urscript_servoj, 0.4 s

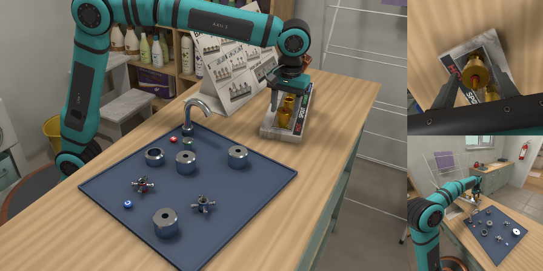R joints 11 14 86 0 80 -70, 785 -139 82, 0 -1 -100, -86 52 0, 57. Base. Camera 567 -1078 652, -2 82 -58, 100 2 -1
servoj([0.1880, 0.2392, 1.4995, -0.0047, 1.3954, -1.2150])
rq_move(123)
set_base([0.000, 0.000, 0.0000])

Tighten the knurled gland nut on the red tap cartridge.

servoj([0.1879, 0.2420, 1.4953, -0.0030, 1.3963, -2.2868])
set_base([0.000, 0.000, -0.0001])
